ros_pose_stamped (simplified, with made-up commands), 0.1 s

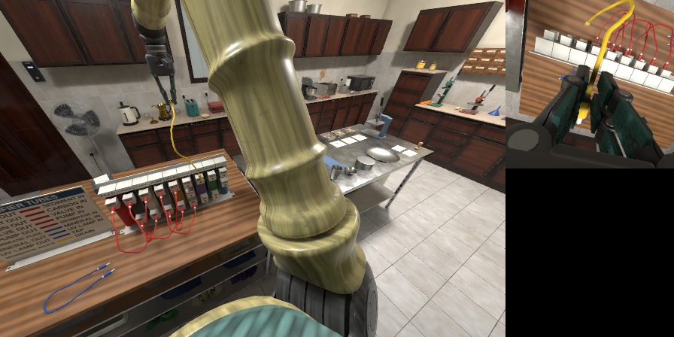R 783 -443 669, 0 0 -100, 44 90 0, 14. Base. Head -54 36. Camera 102 -71 844, 48 -65 -59, -81 -59 0
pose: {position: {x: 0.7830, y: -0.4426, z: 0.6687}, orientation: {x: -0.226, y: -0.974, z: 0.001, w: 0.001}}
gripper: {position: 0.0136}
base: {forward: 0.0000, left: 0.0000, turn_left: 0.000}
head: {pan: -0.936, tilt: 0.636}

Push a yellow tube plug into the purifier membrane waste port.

pose: {position: {x: 0.7511, y: -0.4282, z: 0.6173}, orientation: {x: -0.226, y: -0.974, z: 0.001, w: 0.001}}
gripper: {position: 0.0005}
